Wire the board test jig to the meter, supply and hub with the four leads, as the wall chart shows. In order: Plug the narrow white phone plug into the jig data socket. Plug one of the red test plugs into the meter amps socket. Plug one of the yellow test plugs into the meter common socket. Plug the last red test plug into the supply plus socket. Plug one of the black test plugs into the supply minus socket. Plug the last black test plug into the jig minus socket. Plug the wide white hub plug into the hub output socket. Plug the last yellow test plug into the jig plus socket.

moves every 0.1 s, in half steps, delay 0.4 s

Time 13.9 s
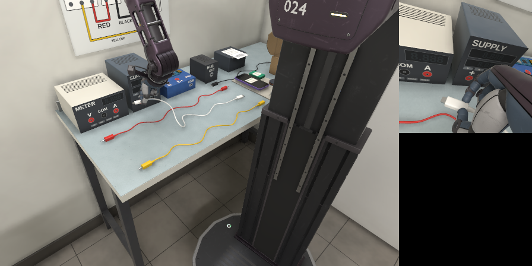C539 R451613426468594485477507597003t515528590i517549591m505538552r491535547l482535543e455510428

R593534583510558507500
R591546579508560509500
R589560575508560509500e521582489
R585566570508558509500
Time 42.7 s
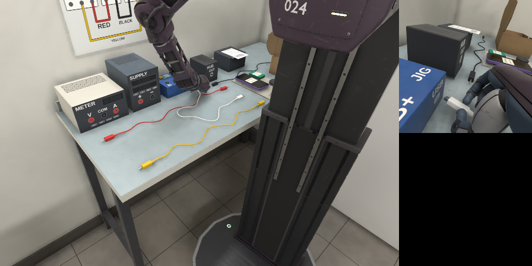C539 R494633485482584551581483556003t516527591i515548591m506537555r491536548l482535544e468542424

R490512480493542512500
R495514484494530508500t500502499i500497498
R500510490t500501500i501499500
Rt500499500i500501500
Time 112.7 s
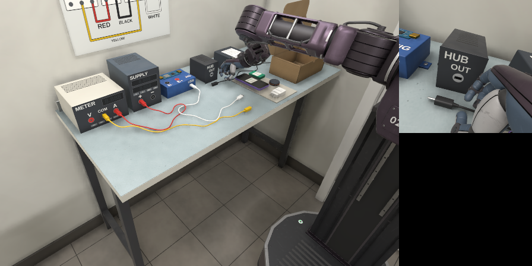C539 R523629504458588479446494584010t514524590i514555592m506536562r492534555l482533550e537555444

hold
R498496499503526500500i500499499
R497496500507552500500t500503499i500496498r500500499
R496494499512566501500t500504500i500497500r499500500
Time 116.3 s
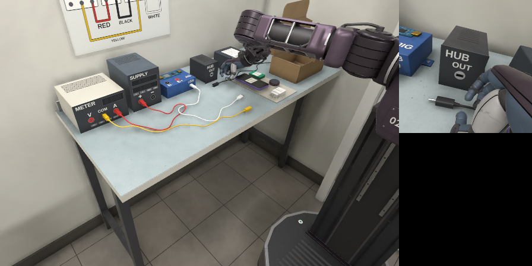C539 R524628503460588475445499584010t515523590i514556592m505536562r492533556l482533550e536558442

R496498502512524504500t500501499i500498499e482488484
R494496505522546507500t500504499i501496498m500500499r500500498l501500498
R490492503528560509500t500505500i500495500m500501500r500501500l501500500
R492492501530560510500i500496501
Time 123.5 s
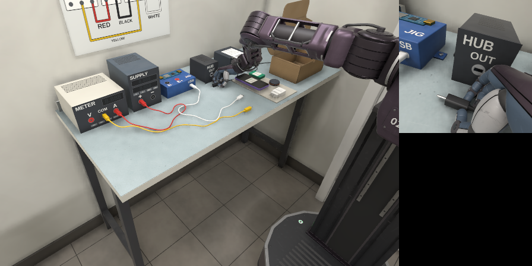C539 R517638503460587471441500581004t515527590i515550591m505536562r492534555l482533550e541560447

R500454497i501490494r500500498
R500454497t501511495m500500497r500500498l500500498
R500468497t500510495i499491495r500500498l500500498
Rt501509496i497493496m500500498r500500498
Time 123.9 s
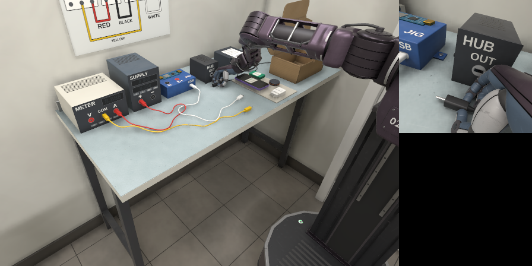C539 R516637503461587471441500581003t515527590i516547591m505536559r492534553l483533548e540560446

Rt502508496m500500498r500500498l500501498
Rt501504498i501495497m500501498r500501498
R501498498
Rm500501499l500501499
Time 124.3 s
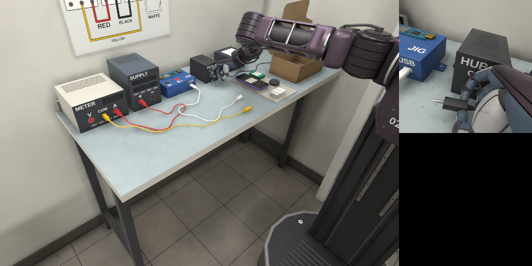C539 R516630503461587471441500581003t514527591i519547592m505536555r492533550l482533546e536559443

R494486488t500505498r499501499
R482468471
R460458447500498500500e457480445
R440466427500496500500
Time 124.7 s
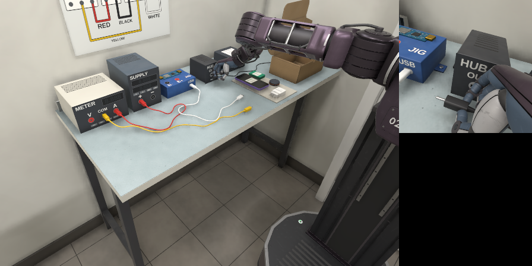C539 R516630503461587471441500581003t515526590i515547591m505537553r492534548l482534544e536559442

R425476413500494500500
R422482411
R422482411500496500500
R422482411500494500500
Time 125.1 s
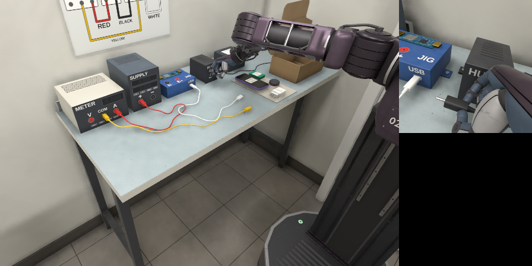C539 R512625499461587471441501580004t514526590i515547591m505538553r491535547l482535543e532557436

R425482410500494500500e478476423
R425484410500494500500e484474422
R426484409500494500500e488476423
R430486407500494500500t499505498r500501500
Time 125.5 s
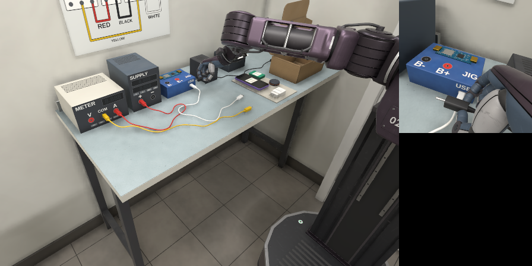C539 R497621481462587470438500579004t514526590i515547591m505538553r491535547l482535543e523553419

R435486403500494500500
R439488401499494502500
R443490399500494503500e503486427
R446492396502492501500e505486434
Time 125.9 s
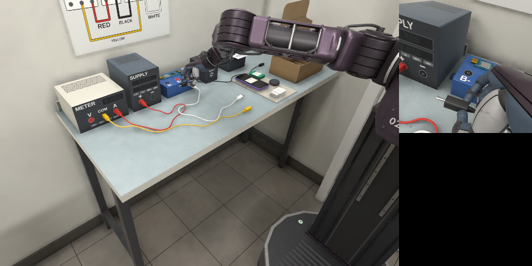C539 R482618464463588468435500576004t514526590i515547591m505538553r491535547l482535543e519549403

R450494394500492500500
R454496392500492500500
R458498390500492500500
R459498389500492500500
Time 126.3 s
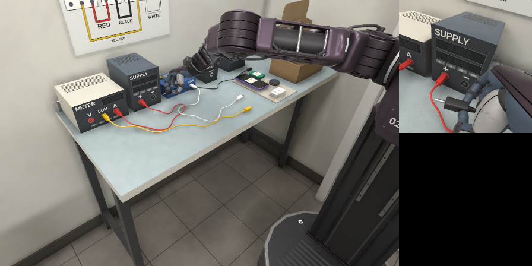C539 R470616445464587467432500573004t513526590i515547591m505538553r491536547l482535543e519546388

R462498388500492500500e518494443
R463498387500492500500e519492449
R463498387500492500500e519492455
R463498389500492500500e517496461
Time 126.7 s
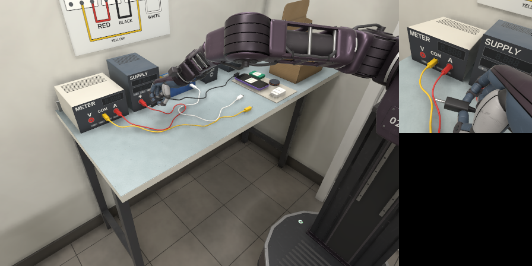C539 R460615423466587465428500570004t513526590i515547591m505538553r491536547l482535543e521544374

R471498410499494502500e513496472
R485496451499496502500e507496488
Re501500498
hold
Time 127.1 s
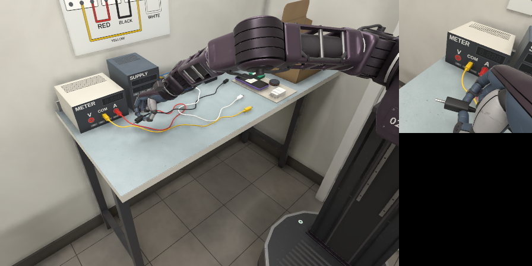C539 R452615401468588464425500566004t513526590i515547591m505538553r491536547l482535543e525543363

hold
hold
hold
R504498501
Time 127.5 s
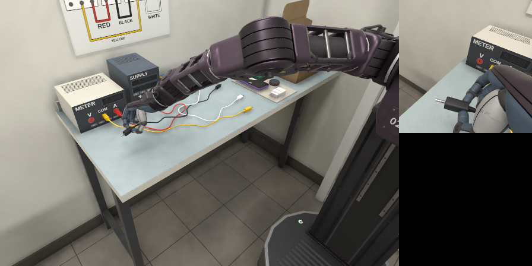C539 R448615389469587463423500564004t513526590i515547591m505538553r491536547l482535543e527542359

hold
R503498502
hold
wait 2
R520480503495516496500
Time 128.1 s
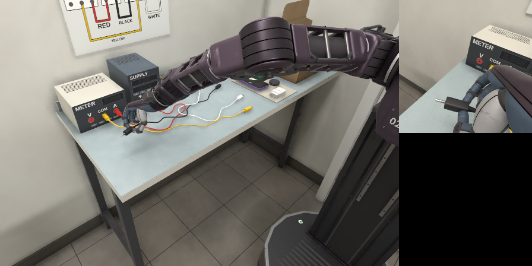C539 R449615390469587462423500563004t513526590i515547591m505538553r491536547l482535543e527542359

R537464508488534493500
R554458511479550491500i501494497
R562464514476558489500t501506498i502493496
R564472516474562491500t501508497i502492495
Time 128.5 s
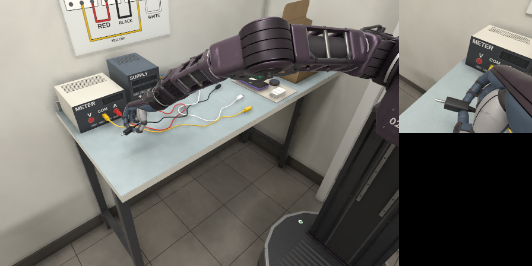C539 R448615390469587462423500563004t513526590i515547591m505538553r491536547l482535543e527542359

R562474517476562492500i502491495
R561476519475564496500t501510496
R559480522477564500500t501511495i500490494
R551490531476564505500t502511495i498492495
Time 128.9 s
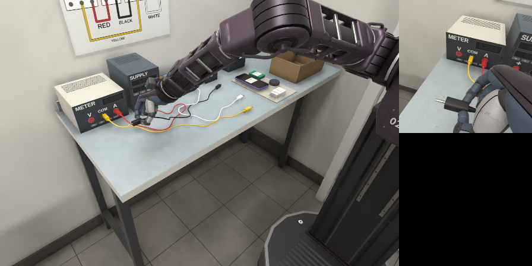C539 R457608392462584462445513583004t513526590i516547591m505538553r491536547l482535543e531528360

R543500540476564509500t503512495i499490494
R525516557473562512500t503510496i501490495
R511530571473562512500t502507498i502493496r500501499
R497546590471562508500t501505498i501494497
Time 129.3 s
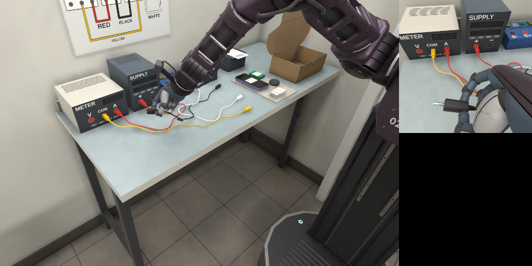C539 R468604396449579467484529594003t511527590i519547591m505538553r491536547l482535543e535514367

R487556603470560503500
R477566613470560497500
R473568618472558494500e469564663
R474566613474556491500e474582621
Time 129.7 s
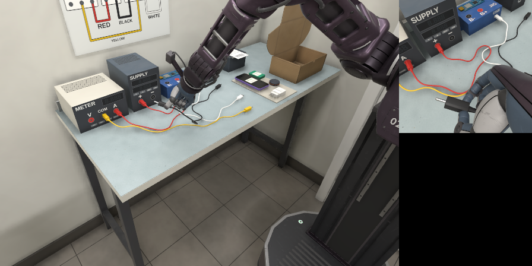C539 R473606407432570480521546587003t512527590i516547592m505538553r491536547l482535543e534514372

R476562605477550490500t502508497i502492495e474596568
R473550582482534494500t502509497i502491495e473598532
R467538563490520497500t502510496i502490494e482590514
R475520536t502511495e487564508
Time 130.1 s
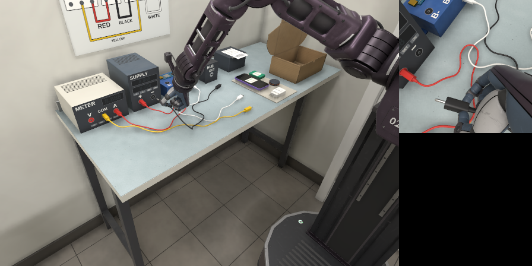C539 R468618429427568495552560561003t512526591i515547592m505538553r491536547l482535543e526522400

R489508514499502502500t502512495i501489493e496530499
Rt501511495e498508499
Rt501507497i501492495
Rt501505498i500494497
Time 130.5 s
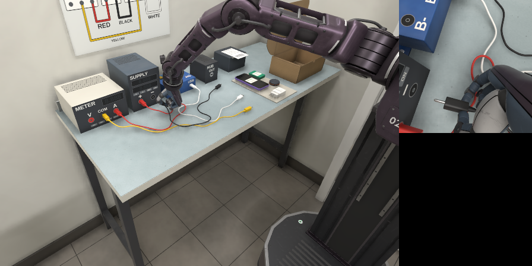C539 R462629447431573505569563537003t512527591i517547592m505538553r491536547l482535543e521540409

hold
hold
R502498497
hold
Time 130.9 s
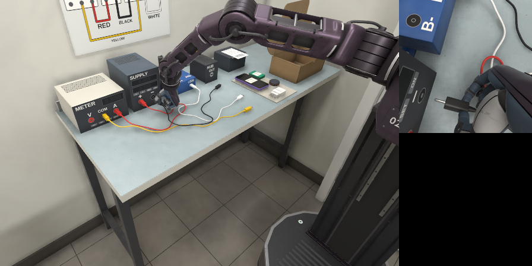C539 R461630449431572505569563536003t512527591i516547592m505538553r491536547l482535543e521544409

hold
hold
R495500506
R490500513
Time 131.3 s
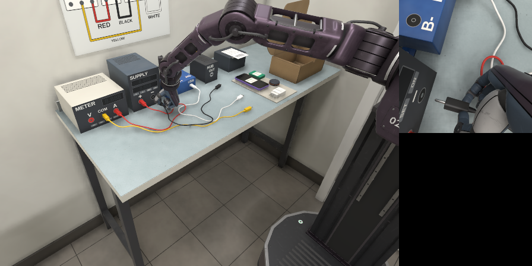C539 R461631449431572505569563536003t512526591i515547592m505538553r491536547l482535543e521544409

R488500519
R490500517
R492500514
R494498511
hold
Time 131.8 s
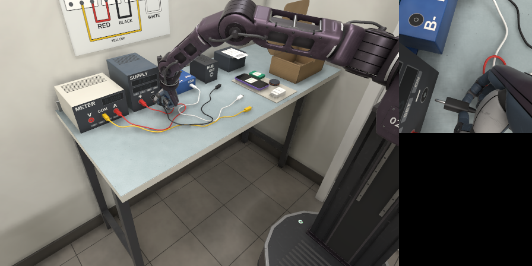C539 R460631449431572505569563536003t512526591i515547592m505538553r491536547l482535543e521545410

hold
hold
R495498506502502501500t502508497i502493495r500500501
R489496512503504502500t502512495i502489493m500500501e499526494
